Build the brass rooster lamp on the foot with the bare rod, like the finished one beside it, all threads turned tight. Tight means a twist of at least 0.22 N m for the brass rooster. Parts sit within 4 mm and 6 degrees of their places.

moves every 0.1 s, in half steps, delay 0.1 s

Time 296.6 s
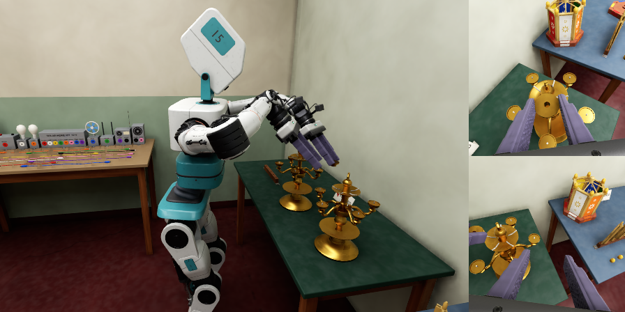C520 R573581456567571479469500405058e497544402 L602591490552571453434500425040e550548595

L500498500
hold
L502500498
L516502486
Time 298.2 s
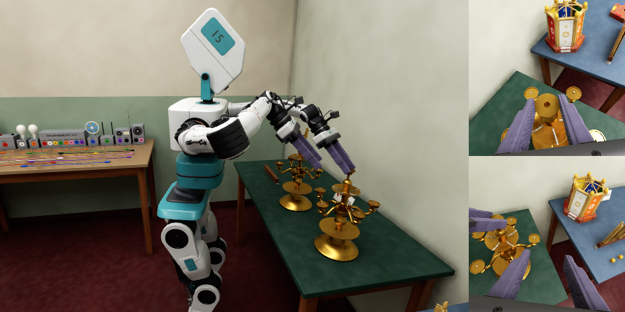C520 R573581456567571479469500405058e497544402 L612598480553571453434500425040e551553583

L500532502500500500526e504520500
L500520500e502512500
hold
L500500500
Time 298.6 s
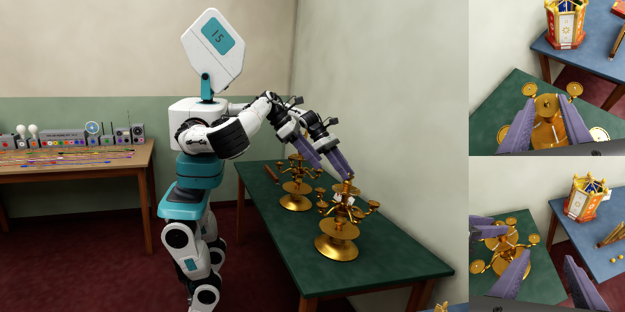C520 R573581456567571479469500405058e497544402 L612603481553571453434500425045e551556583

hold
hold
hold
hold
L488476516502496502500
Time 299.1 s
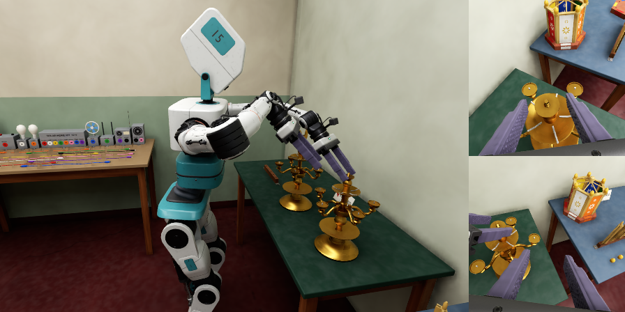C520 R573581456567571479469500405058e497544402 L612603481553571453434500425066e551556583

L480454536502488502477
L486444554504476504500
L495448562506466508500
L505456566506458510500
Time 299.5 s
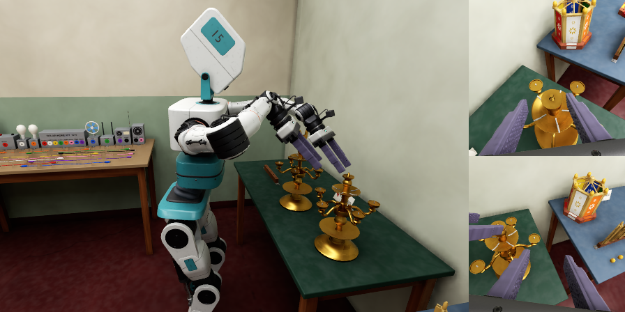C520 R573581456567571479469500405058e497544402 L610594489557573461444500417066e550547587

L513466568506454512500
L517474570506454512500
L519480572506452512500
L521484574504450512500e490476486
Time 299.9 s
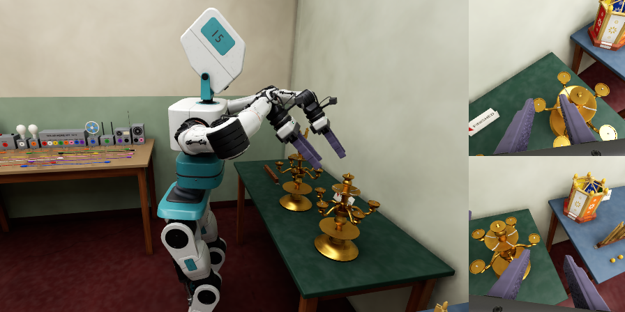C520 R573581456567571479469500405058e497544402 L612587504559579484474500403043e548541585

L521488578502450512500e492480488
L521492584500450512500e496488494
L519498590500450512500
L519502598500448512500
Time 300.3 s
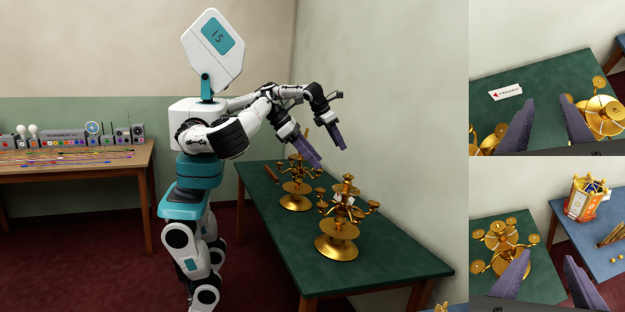C520 R573581456567571479469500405058e497544402 L617584522553584506512499401043e547538584

L517504604498448512500
L517508608496450510500
L513512610496452508500
L511516610496452508500e502504532
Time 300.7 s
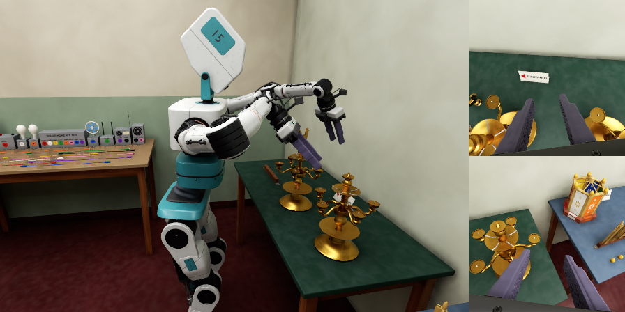C520 R573581456567571479469500405058e497544402 L621586545540589522549500413043e548540589

L509518608496454508500e500504532
L505520606496456506500
L503524606496456506500
L501528604494456506500
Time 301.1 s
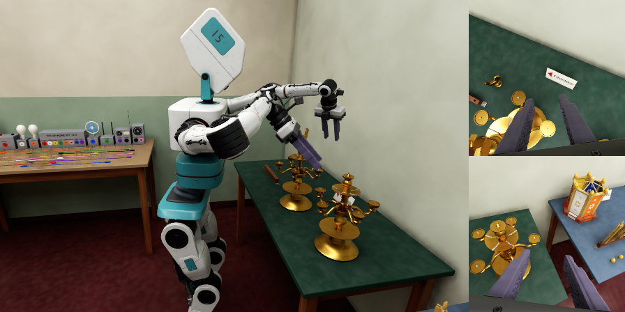C520 R573581456567571479469500405058e497544402 L622590568527592530575500434043e548542597

L499532604494456504500
L497536602492454504500
L495538600492452504500
L491544596492452504500e498516532
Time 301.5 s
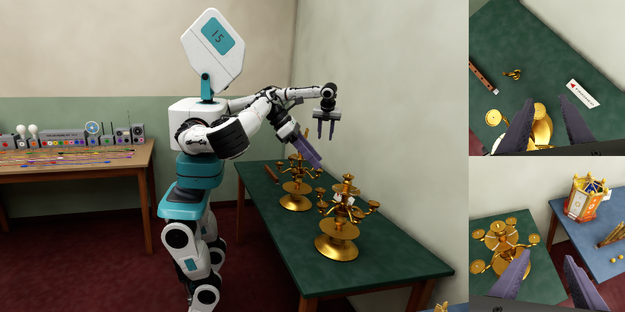C520 R573581456567571479469500405058e497544402 L622597591512594531593500464043e548547605

L489550592492450502500
L485554588490446500500
L481562582488444500500
L479568576488440498500
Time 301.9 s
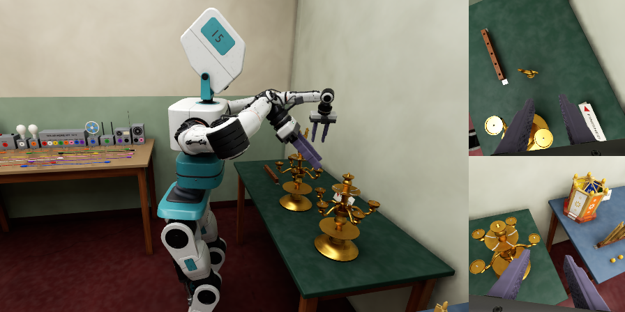C520 R573581456567571479469500405058e497544402 L619608611499596526600500503043e547553613

L477574568488436496500
L474578560486436494500
L472582552486436494500
L470586544488434492500
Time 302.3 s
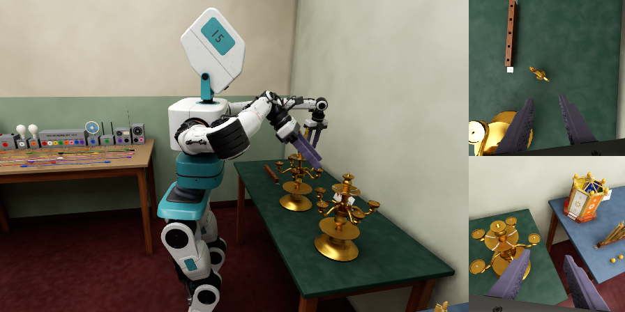C520 R573581456567571479469500405058e497544402 L614625625492599514587500549043e543562625

L470588538490434490500e461536568
L468590532490436488500
L470590526490440488500
L478578518494454490500
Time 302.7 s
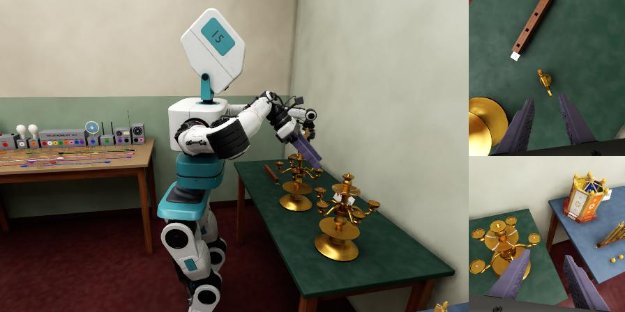C520 R573581456567571479469500405058e497544402 L607645633496600503554499584043e534571640

L486558510496470494500
L494532502
L498510500500496500500
L500500500
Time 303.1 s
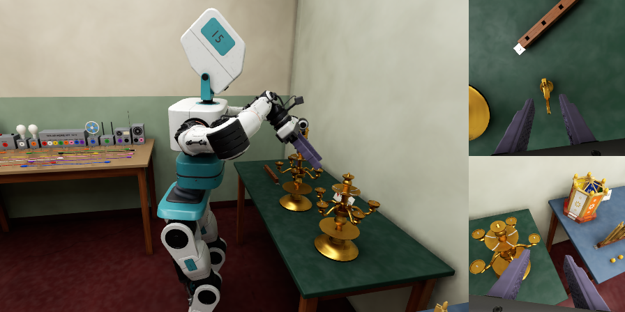C520 R573581456567571479469500405058e497544402 L604655635500600500538500593043e531574642

hold
hold
hold
L500518500
L500538500500502498500
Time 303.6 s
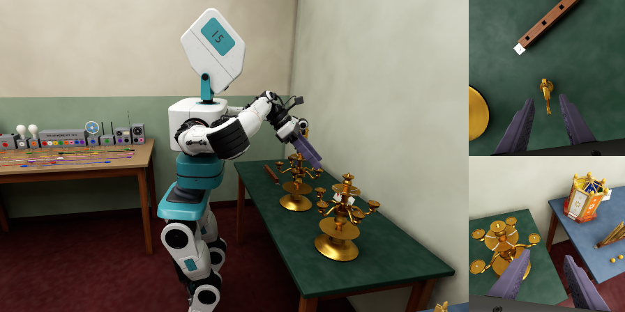C520 R573581456567571479469500405058e497544402 L604657635499600501537500593043e531575642

L500552500
L500556500
L500558500
L500556500e506520484
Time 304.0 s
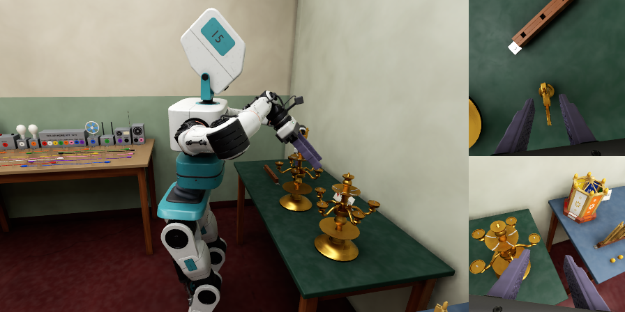C520 R573581456567571479469500405058e497544402 L604669635500600500538500592043e532580640

L500542500
L500528500
L500514500
hold
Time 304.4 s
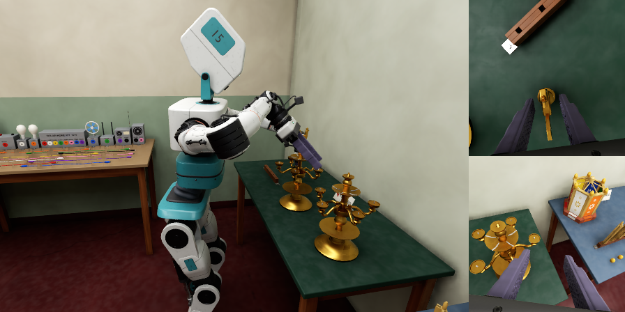C520 R573581456567571479469500405058e497544402 L604675635500600500538500592043e533583637

hold
L500500500500500500460
L500500500500500500460
L500500500500500500460
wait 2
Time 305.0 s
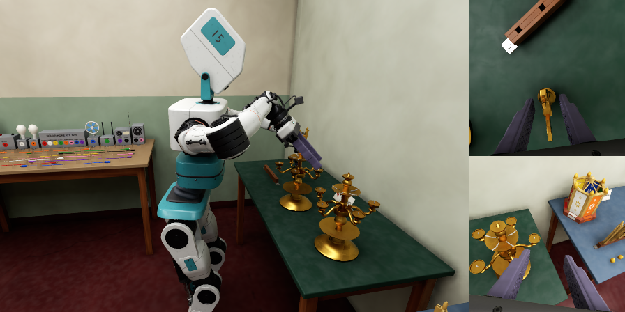C520 R573581456567571479469500405058e497544402 L604675635500600501538499592033e533583637

L500500500500500500478
hold
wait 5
L500484500
L500466500
